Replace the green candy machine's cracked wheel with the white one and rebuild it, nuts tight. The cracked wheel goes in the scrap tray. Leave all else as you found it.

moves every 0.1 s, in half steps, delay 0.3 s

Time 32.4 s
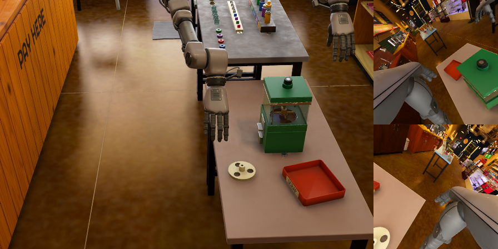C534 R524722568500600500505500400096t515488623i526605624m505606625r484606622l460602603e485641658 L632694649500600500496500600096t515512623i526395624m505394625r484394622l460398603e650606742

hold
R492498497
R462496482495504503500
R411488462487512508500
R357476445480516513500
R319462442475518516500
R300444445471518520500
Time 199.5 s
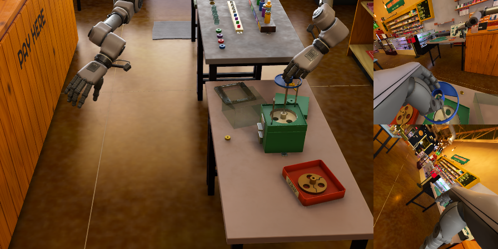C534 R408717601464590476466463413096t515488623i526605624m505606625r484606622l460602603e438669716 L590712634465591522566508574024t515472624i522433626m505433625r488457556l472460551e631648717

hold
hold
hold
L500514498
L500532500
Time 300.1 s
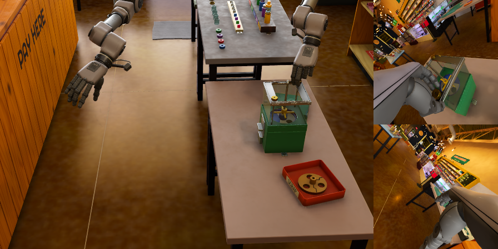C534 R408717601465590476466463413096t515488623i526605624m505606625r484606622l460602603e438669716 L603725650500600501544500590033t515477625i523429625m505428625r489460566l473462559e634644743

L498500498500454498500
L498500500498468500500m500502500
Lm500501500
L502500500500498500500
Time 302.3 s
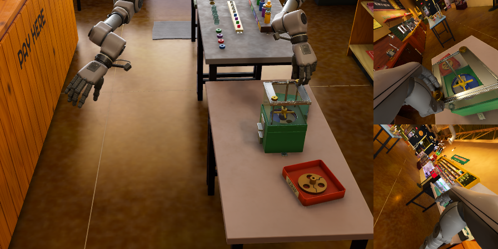C534 R408717601465590476466463413096t515488623i526605624m505606625r484606622l460602603e438669716 L603724649500600500472500596033t515477625i523429625m505429625r489460566l473462559e614662752

L502502498502504500500t500497500i500501500m500502500
L502502498502508500500t500495500i500504500m500505500
L500500498500502500500t500495500
L500500500500492500500t500495500i500504500m500505500
Lt500495500i500504500m500505500
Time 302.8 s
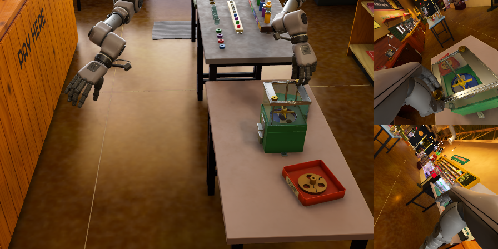C534 R408717601465590476466463413096t515488623i526605624m505606625r484606622l460602603e438669716 L603725649500600501474499596030t515476625i523430625m505430625r489460566l473462559e615662751

Lt500495500i500504500m500505500
Lt500501499i500504500m500505500
Lt500501499i500504500m500499500
Li500504500
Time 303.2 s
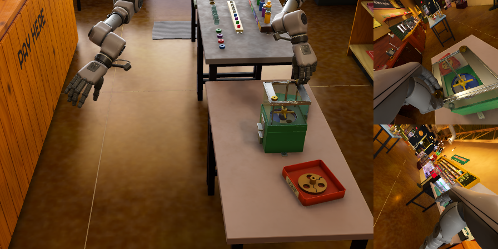C534 R408717601465590476466463413096t515488623i526605624m505606625r484606622l460602603e438669716 L603724649500600501471499596020t515471625i522435625m505437625r489460566l473462559e615662751

L500502500500506500500i500500501m500501499
L500502500500544500500t501488498i500504499m500507498r500500499l500500499
L500500502500582500500t502481495i499507497m500510497r500500497l500500497
L502498502500594500500t502479493i499509496m500509496
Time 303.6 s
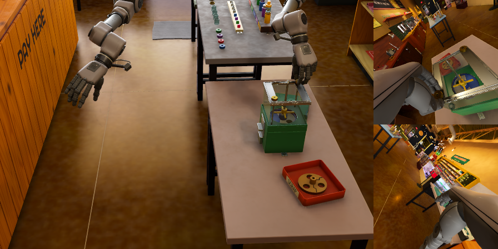C534 R408717601465590476466463413096t515488623i526605624m505606625r484606622l460602603e438669716 L603725649500600500473500596020t515472624i522438626m505437625r489460566l473462559e615662751

L502498500500594502500t501477492i499511496m500512495r500500497l500500498
L502498500500564502500t501475490i499512495m500513494r500500497l500500498
L502498498500526500500t501472488i499513495m500515493l500500498
Lr500500497l500500498
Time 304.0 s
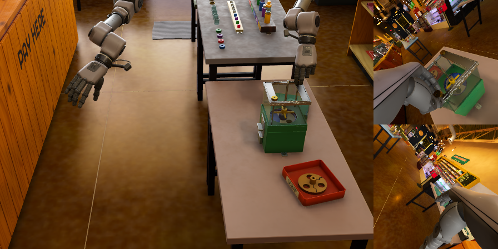C534 R408717601465590476466463413096t515488623i526605624m505606625r484606622l460602603e438669716 L603725649501600501529499596015t516469624i522439625m505439625r489460563l473462556e628651747

Ll500499498
Lr500499497l500499498
L502498498500524500500
L504500499502556500500r500499498l500499498
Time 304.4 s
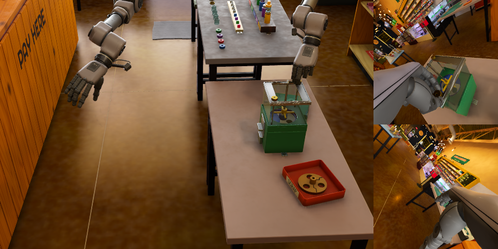C534 R408717601464590476466463413096t515488623i526605624m505606625r484606622l460602603e438669716 L603725649501600501547499588014t517468624i522440625m505439625r489460560l473462554e635643742

L504500499502574500500
L504500499500582500500
L504498499500586502500t499473489r500499499l500499499
L500496498499566504500
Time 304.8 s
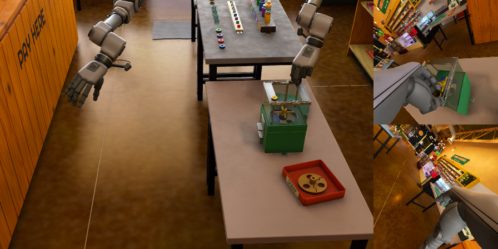C534 R408717601464590476466463413096t515488623i526605624m505606625r484606622l460602603e438669716 L603725650501600501569498572014t517468624i522439625m505439625r488459557l472461552e638640737

L501498496502532502500
hold
L501498496500502500500
hold
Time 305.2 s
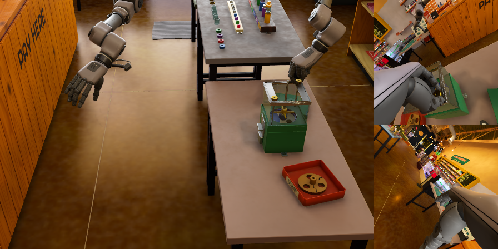C534 R408717601464590476466463413096t515488623i526605624m505606625r484606622l460602603e438669716 L604725650500600500596500529014t516468624i522439625m505439625r488458556l472460550e637641727

hold
L501498496500528500500
L501498496500570500500
L501498496500598500500
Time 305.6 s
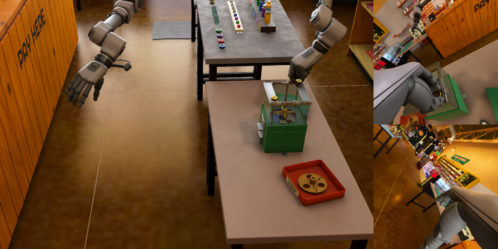C534 R408717601465590476466463413096t515488623i526605624m505606625r484606622l460602603e438669716 L604725650500600501596500527014t516468624i522439625m505439625r488458556l472460550e636643726

L500498498502606500500t498473489r500499500
L500498502502582500500
L500498502502538498500
L500498502
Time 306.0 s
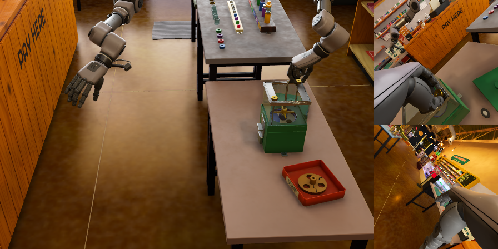C534 R408717601464590476466463413096t515488623i526605624m505606625r484606622l460602603e438669716 L604725649500600500597500474014t516468624i522438625m505440625r488458556l472460550e628651718

hold
Lt500475490
Lt500487496i500507498m500507497
Lt500501500i500499500m500500501
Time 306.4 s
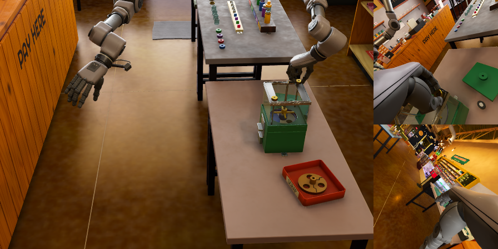C534 R408717601465590476466463413096t515488623i526605624m505606625r484606622l460602603e438669716 L604725649500600501587500450014t515468624i522438625m505440625r488457556l472460550e619658711

Lm500499500
Li500499500
Lt500500499i500499500m500499499
Lt500501500i500499500m500499500
Lt500504500i500495500m500494500r500501501l500500501
Lt500507500i501493500m500490499r500502505l500501504
Lt500505500r500503506l501503505
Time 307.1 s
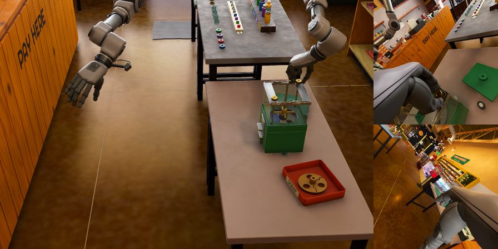C534 R408717601465590476466463413096t515488623i526605624m505606625r484606622l460602603e438669716 L604724649501600501587500450019t515471624i522436625m505437625r488457556l472460550e619658711

Li500498500m500497500r500502507l501502506
Lr500501505
Ll500500503
Lr500500502l500500502
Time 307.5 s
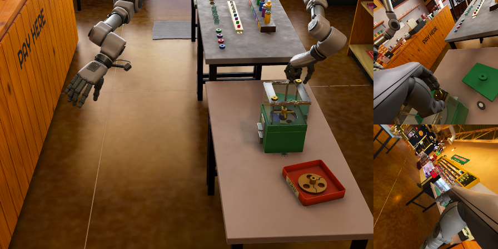C534 R408717601465590476466463413096t515488623i526605624m505606625r484606622l460602603e438669716 L604724649501600501586500450033t515477624i523429625m505428625r489459561l473462555e619658711

hold
hold
L500502500500464500500
L500502500498428500500
L502500502500414500500
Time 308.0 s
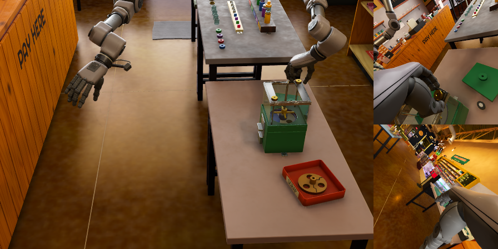C534 R408717601465590476466463413096t515488623i526605624m505606625r484606622l460602603e438669716 L604724649501600501587500450033t515477624i523430625m505429625r489460566l473462559e619658711

L500500502500414502500
L498500500498416500500i500499500
L500502502498414500500
L498502502498416500500
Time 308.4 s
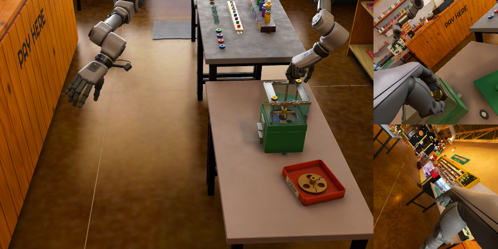C534 R408717601465590476466463413096t515488623i526605624m505606625r484606622l460602603e438669716 L604725649501600501600499505033t515477624i523430625m505429625r489460566l473462559e632648722

L498500500498420500500i500501500m500501500
L496500499498442502500t500497500i500505500m500504500
L496500499498466502500m500505500
Lt500497500i500505500m500505500
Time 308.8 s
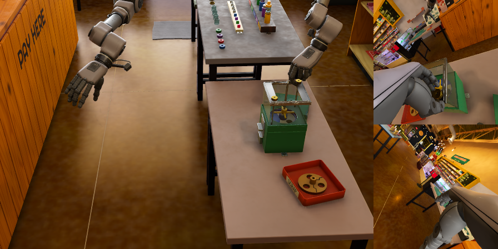C534 R408717601465590476466463413096t515488623i526605624m505606625r484606622l460602603e438669716 L604725649501600502582498557033t515477624i523429625m505429625r489460566l473462559e638639730

L500500500498496500500t500497500i500505500m500505500
Li500505500m500505500
Lt500497500i500505500m500505500
Lt500497501i500505500m500505500
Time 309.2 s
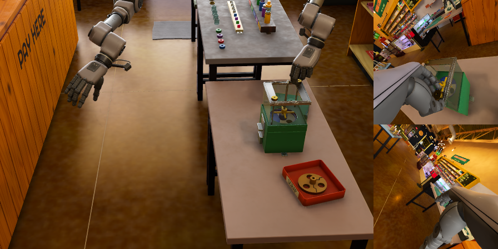C534 R408717601465590476466463413096t515488623i526605624m505606625r484606622l460602603e438669716 L604725649500600501568499574024t515474624i522435625m505435625r489460566l473462559e638639735

L502500500500504500500t500500501i500500499m500501500
L502502502502530500500t501490497i500506498m500505498r500500499
L504502503502560498500t502476491i499512495m500510494r500500497l500500498
L502500500500580500500t503468486i499518493m500516492
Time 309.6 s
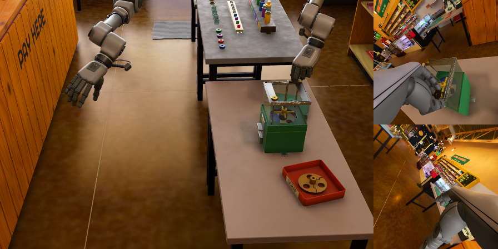C534 R408717601465590476466463413096t515488623i526605624m505606625r484606622l460602603e438669716 L603725649500600500568500574018t515472625i522439626m505439626r489460566l473462559e638639736

L500498502500592502500t502470487i498519493r500500497l500500497
L500496502502584502500r500500497
L500498502502550502500t500472488l500500498
L500498502t499471487r500500497l500500498
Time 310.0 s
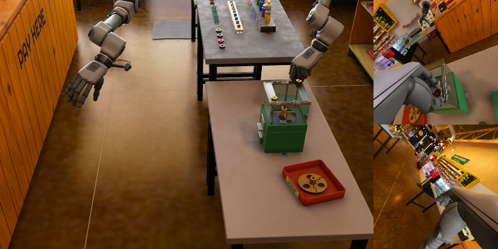C534 R408717601464590476466463413096t515488623i526605624m505606625r484606622l460602603e438669716 L604725649501600500594499535014t517468623i522438625m505441624r489460563l473462557e637640728

hold
Lm500513493r500499497l500499498
L499498504500512498500
L500498502500538498500t498471487r500499498l500499498
